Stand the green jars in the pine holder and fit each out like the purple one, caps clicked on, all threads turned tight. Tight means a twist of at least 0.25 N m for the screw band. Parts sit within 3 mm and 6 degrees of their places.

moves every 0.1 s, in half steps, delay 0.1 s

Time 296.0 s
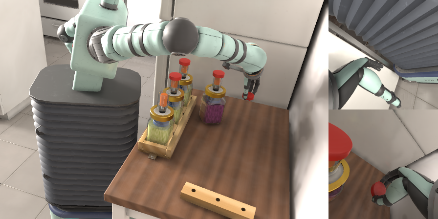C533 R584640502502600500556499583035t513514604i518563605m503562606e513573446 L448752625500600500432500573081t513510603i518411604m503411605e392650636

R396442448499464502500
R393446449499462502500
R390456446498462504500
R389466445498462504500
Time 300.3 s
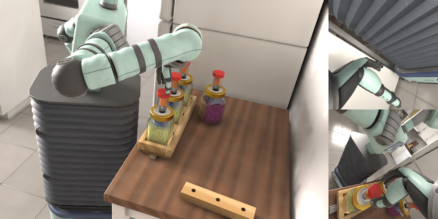C533 R509618465500600500471500596050t513508605i518570605m504571606e453593423 L448752625500600500432500573081t513510603i518411604m503411605e393650636

Rt500513500i500488500m500487500
Rt500511500i500489500m500489500
Rt500504500i500495500
Rt500503500i500496500
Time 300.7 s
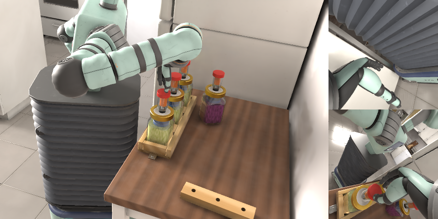C533 R509618465500600500471500596026t513520605i518559605m504558606e453593423 L448752625500600500432500573081t513510603i518411604m503411605e393650636

R500498500t500504499i500497499m500497499
R500500500t501514496i500490498m500494498
R497500501t500503499i500498499m500499499
R497502501t500498501i500502501m500501501
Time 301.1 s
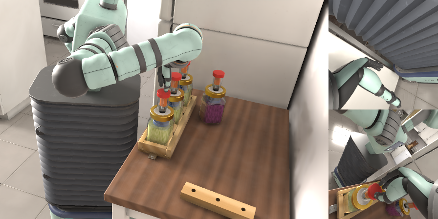C533 R509618465500600500471500596015t513526604i518553605m504553605e453593423 L448752625500600500432500573081t513510603i518411604m503411605e393650636

R499504502m500503501
R499504502
R499506502t500499500
R499508502e496510498
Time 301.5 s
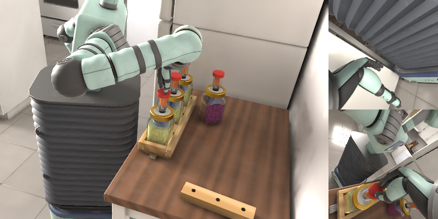C533 R509620465500600500471500596017t513525605i518554605m504554606e453593423 L448752625500600500432500573081t513510603i518411604m503411605e393650636

R497508501
R500512500
R500516500
R501518498i500501500
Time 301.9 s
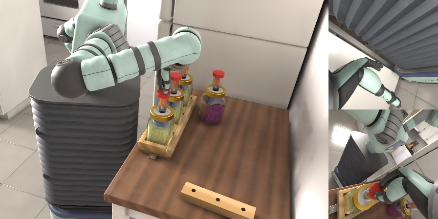C533 R509621466500600500470500596018t513523604i518554605m504554605e453594423 L448752625500600500432500573081t513510603i518411604m503411605e393650636

R501520498
R502522496t500503500i500502501m499502501
Ri500503501m499503501
Rt501503500i500502501m499502501
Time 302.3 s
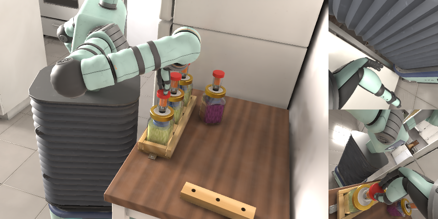C533 R509621466500600499471501596019t512522604i517553605m504553605e453594423 L448752626500600500432500573081t513510603i518411604m503411605e393650636

R502522496t501509498i500498499m500499500
Rt502514496i500494498m500497499
R502520496t502515496i500493498
R502514496t502510498i500498500m501500500
R501506498t501500500i500508501m500506501
R500496500t499488502i500514502m500511502
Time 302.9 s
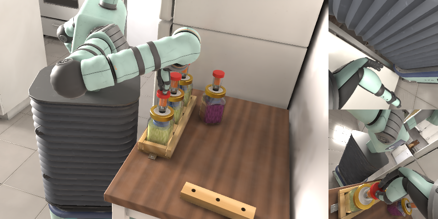C533 R509621465500600499470501596006t513530602i517547603m503550603e453594423 L448752625500600500432500573081t513510603i518411604m503411605e393650636

R502484501t499485503i500515502m500511502
R502468501t499486502i500512502m500509502
R504452502t500494501i500504501m500503501
R520428504t500499500
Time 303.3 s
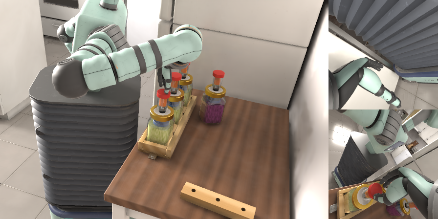C533 R509618465500600500471500596031t513518604i517562605m504561605e454593423 L448752625500600500432500573081t513510603i518411604m503411605e392650636

R537406505i500498500
R549398503
R550398504
R546406504
